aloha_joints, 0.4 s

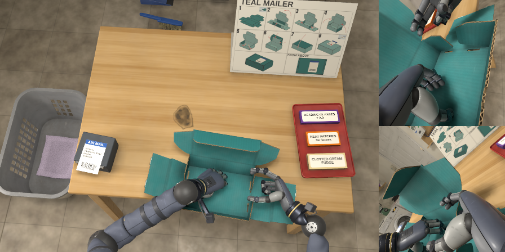R joints -17 28 6 118 92 -43 31, 437 -168 860, 12 99 -10, 98 -13 -15, 80, tips 16 -1 124, 24 95 126, 6 95 125, -10 41 66, -22 39 59. L joints 27 15 -52 110 26 -76 7, 437 -44 758, 3 1 -100, -61 79 -1, 53, tips 14 -12 124, 21 -79 126, 4 -81 125, -12 -82 121, -28 -84 109. Torso joints 627. Base. Camera 95 11 2124, 39 3 -92, 5 -100 -1
[0.468, 0.256, -0.902, 1.923, 0.449, -1.330, 0.125, 0.55, 0.014, -0.012, 0.124, 0.021, -0.079, 0.126, 0.004, -0.081, 0.125, -0.012, -0.082, 0.121, -0.028, -0.084, 0.109, -0.296, 0.487, 0.104, 2.055, 1.603, -0.752, 0.537, 0.84, 0.016, -0.001, 0.124, 0.024, 0.095, 0.126, 0.006, 0.095, 0.125, -0.010, 0.041, 0.066, -0.022, 0.039, 0.059, 0.627, 0.000, 0.000, 0.000]

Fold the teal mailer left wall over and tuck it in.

[0.450, 0.267, -0.904, 1.909, 0.443, -1.291, 0.116, 0.55, 0.015, -0.013, 0.124, 0.021, -0.081, 0.126, 0.004, -0.081, 0.125, -0.012, -0.082, 0.121, -0.028, -0.084, 0.109, -0.279, 0.464, 0.094, 2.004, 1.634, -0.759, 0.457, 0.76, 0.015, 0.002, 0.124, 0.024, 0.092, 0.126, 0.007, 0.092, 0.125, -0.010, 0.041, 0.066, -0.021, 0.039, 0.059, 0.626, 0.000, 0.000, 0.000]
